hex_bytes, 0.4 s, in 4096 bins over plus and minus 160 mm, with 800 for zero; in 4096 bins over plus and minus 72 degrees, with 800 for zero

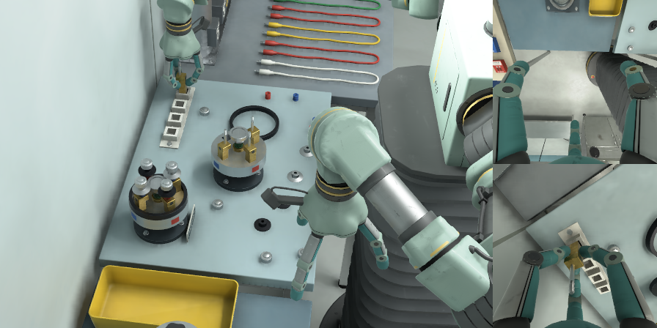R -137 1213 1526, 0 100 1, 39 0 -92, 16, tips 0 -17 146, 14 8 147, -14 8 146. L 137 938 761, 0 100 0, -40 0 92, 142, tips 0 82 147, 71 -41 147, -71 -41 147. Base. Camera 1266, 1 70 71, 100 -2 0

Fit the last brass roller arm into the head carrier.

8199B05227F7800611FD9800800800800800800800800800800800800800800800000800800800800800800800800800800800800
